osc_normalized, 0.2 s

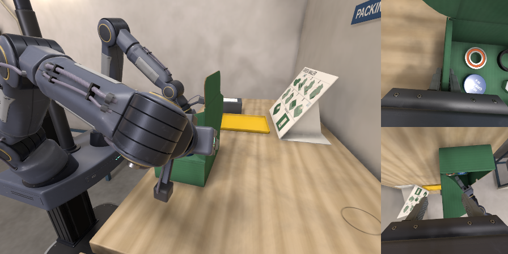R 609 -138 161, -1 86 -51, -100 -2 -1, 76. L 533 133 24, 44 -1 -90, -1 -100 0, 14. Base. Camera 719 -500 359, -30 87 -38, 95 32 -2

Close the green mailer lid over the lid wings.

[0.010, 0.097, 0.000, 0.012, 0.023, -0.024, -0.38, 0.000, -0.002, 0.000, 0.000, 0.000, 0.000, 0.76, 0.000, 0.000, 0.000]
